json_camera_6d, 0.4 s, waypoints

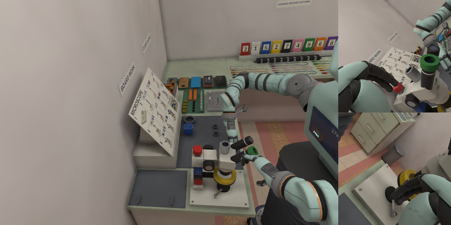R 281 140 963, 6 77 64, -6 64 -76, 51, tips 13 8 104, 17 71 105, 4 71 105. L 249 178 628, -11 46 88, 46 81 -36, 54, tips 12 -6 105, 17 -73 105, 3 -73 105. Base. Camera 1681, -12 -78 -62
{"right": {"position": [0.281, 0.140, 0.963], "rotation": [0.996, -0.003, -0.086, -0.064, 0.642, -0.764], "gripper": 0.051, "thumb": [0.013, 0.008, 0.104], "index": [0.017, 0.071, 0.105], "middle": [0.004, 0.071, 0.105]}, "left": {"position": [0.249, 0.178, 0.628], "rotation": [0.883, -0.362, 0.298, 0.456, 0.813, -0.363], "gripper": 0.054, "thumb": [0.012, -0.006, 0.105], "index": [0.017, -0.073, 0.105], "middle": [0.003, -0.073, 0.105]}, "base": [0.000, 0.000, 0.000]}

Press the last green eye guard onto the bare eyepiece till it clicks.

{"right": {"position": [0.256, 0.201, 1.041], "rotation": [0.985, -0.020, -0.173, -0.122, 0.629, -0.768], "gripper": 0.051, "thumb": [0.013, 0.008, 0.104], "index": [0.017, 0.071, 0.105], "middle": [0.004, 0.071, 0.105]}, "left": {"position": [0.249, 0.178, 0.628], "rotation": [0.883, -0.363, 0.298, 0.456, 0.813, -0.363], "gripper": 0.054, "thumb": [0.013, -0.006, 0.105], "index": [0.017, -0.073, 0.105], "middle": [0.003, -0.072, 0.105]}, "base": [0.000, 0.000, 0.000]}
